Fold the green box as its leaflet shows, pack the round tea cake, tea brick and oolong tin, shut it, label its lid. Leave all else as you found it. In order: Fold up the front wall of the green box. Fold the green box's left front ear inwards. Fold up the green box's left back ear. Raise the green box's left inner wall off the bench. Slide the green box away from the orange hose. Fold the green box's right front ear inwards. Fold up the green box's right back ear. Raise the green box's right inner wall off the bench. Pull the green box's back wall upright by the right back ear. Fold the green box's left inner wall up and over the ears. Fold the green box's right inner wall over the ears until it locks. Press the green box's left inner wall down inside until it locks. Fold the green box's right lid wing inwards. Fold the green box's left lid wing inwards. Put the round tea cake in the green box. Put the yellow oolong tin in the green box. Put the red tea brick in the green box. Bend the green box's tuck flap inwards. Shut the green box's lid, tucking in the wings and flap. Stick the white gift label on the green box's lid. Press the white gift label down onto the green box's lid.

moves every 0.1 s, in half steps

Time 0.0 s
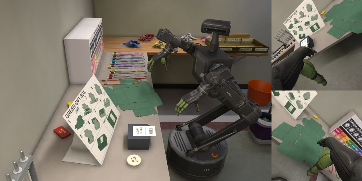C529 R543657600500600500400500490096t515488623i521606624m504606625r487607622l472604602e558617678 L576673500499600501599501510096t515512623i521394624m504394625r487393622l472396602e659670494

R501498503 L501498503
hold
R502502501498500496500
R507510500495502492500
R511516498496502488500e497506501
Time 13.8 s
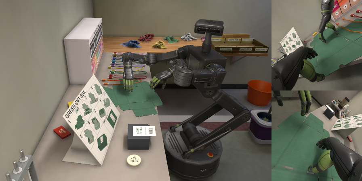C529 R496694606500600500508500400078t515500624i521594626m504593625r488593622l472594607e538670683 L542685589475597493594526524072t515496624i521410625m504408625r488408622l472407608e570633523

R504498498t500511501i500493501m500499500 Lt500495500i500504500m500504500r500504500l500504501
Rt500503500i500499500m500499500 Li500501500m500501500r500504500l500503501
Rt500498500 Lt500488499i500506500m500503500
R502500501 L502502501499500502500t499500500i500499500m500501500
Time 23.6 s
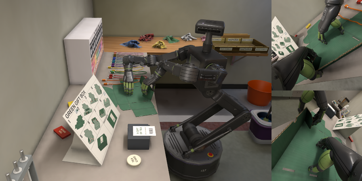C529 R497700605499600498508499400080t515498624i521593625m504595624r488594622l472595607e539674683 L526691583499600499597501526039t515485624i520422625m504438625r488438622l472431610e576626519

Rt500510501i500497501 L499498513501502498500t501495500i501501500m500500499r500497500l500503500
Rt500507501i500498500m500497501 L500498512t501490499i500504500m500500499
Rt500505501 L499498509
Rt500504501i500499500m500498501 Li500505499m500504499r500500499l500501500
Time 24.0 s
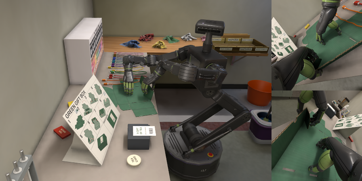C529 R497700605499600499508499400080t515499624i521593625m504595624r488594622l472595607e539674683 L526691586500600500597501525032t514479624i521425625m504438625r488436622l472434610e574626521

Rt500503500 L498500503t501493499i500504499m500505498r500502500
Rt500503500i500501500 Lt502493499i500504499m500506498
Rt500502500m500499501 Lt502491499i500503500
Lt503490498i500503500
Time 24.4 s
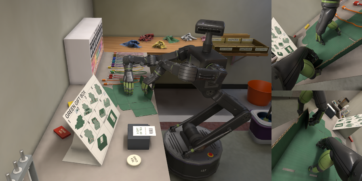C529 R497700605499600498508498400080t515498624i521593625m504595625r488594622l472595607e539674683 L526691586500600500597501525025t514476624i521430624m504442624r488437622l472434610e574626521

Lt502490498i500503500
Lt502491498m500503499
Lt502490498i500505499m500507499r500502500l500503500
Rt500501500 Lt502491498i500505499r500504500l500505500
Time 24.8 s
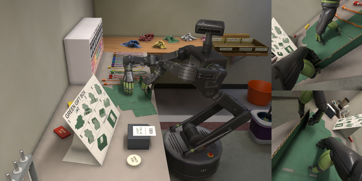C529 R497700605499600498508498400080t515498624i521593625m504595624r488594622l472595607e539674683 L526691586499600500597501525016t514470623i521434624m504444624r488438622l472435610e574626521

Lt502491498i500505499m500507498r500504500l500505500
Lt502493499m500504499r500503500
L496498500t501498500i500499500m500501500r500499500l500499500
Rt500502501 Lt500502500i500497500m500498500r500497500l500496500
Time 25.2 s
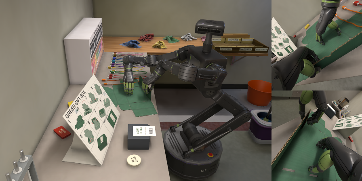C529 R497700605499600498508498400080t515498624i521593625m504595624r488594622l472595607e539674683 L526691586499600500597501525010t514468623i521438623m504447624r488442622l472440610e574626521

L494490498t500504500i500494501m500495500r500494500l500494500
L491482499t500505500i500493501m500494500r500493500l500493500
L491478499t500516501i500484502m500480501r500485500l500483500
L493476500t501523500i500483501m500472499r500480500l499481500
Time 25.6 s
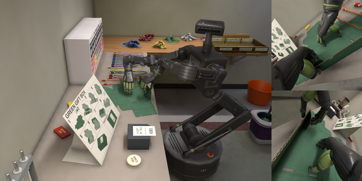C529 R497700605499600499508499400080t515499625i521593625m504595625r488594622l472595607e539674683 L525688586499600500597501525028t514477624i521429625m504438625r488433622l472430610e575625521

Rt500502500 L494476498t502524500i500488501m501474499l500483499
Rt500503500 L494476498t501514499i500495500m501486500r500490500e506482502
L490456494498504499500t500501500i500498500m500497501l501497499
L490432486498510499500
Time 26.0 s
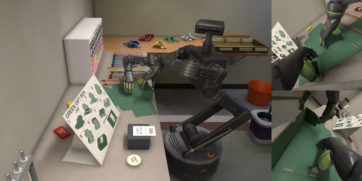C529 R497700605499600498508498400080t515499624i521593625m504595624r488594622l472595607e539674683 L523681585500600499597501523068t515498623i521417625m504414625r488416622l472413609e577621521

Rt500502500 L492436476500520500500t500493501
L493456467501530498500t500494501i500502500m500501500
L493470462501532498500t500496500i501500500
L493474462500532500500i500499500
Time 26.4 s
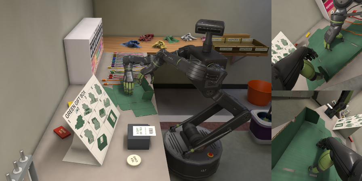C529 R497700605499600498508498400080t515498624i521593625m504595624r488594622l472595607e539674683 L522670578500600500600500504060t515491624i521417625m504415625r488416622l472413609e584620513

L496484476500522500500i500499500
L498494492
L497500501500502500500
L497500501
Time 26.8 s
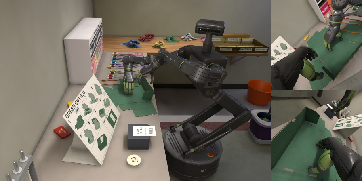C529 R497700605499600498508498400080t515498624i521593625m504595624r488594622l472595607e539674683 L521667575500600500600500494060t515490624i521416625m504415625r488415622l472413609e587622509

hold
hold
Lt500502501i500498501m500503499
Lt500508501i498492501m500519492r500509498l501504501
Lt500512501i496486500m501535474r501530484l503524498
